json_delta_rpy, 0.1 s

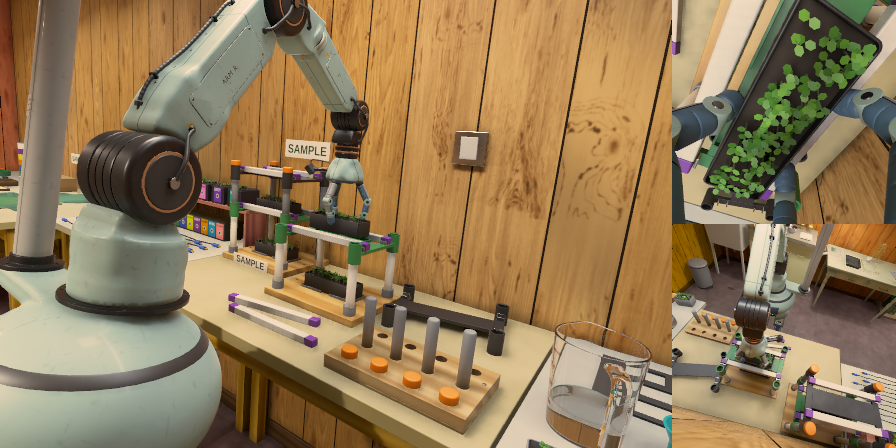R 522 65 217, 0 0 -100, 100 0 0, 70, tips 0 -40 147, 37 23 147, -38 23 147. Base. Camera -312 -557 401, 78 60 -19, 62 -78 8

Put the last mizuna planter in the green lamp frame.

{"arm": {"position": {"x": -0.9, "y": 0.1, "z": -2.2}, "grip": 0.39}}
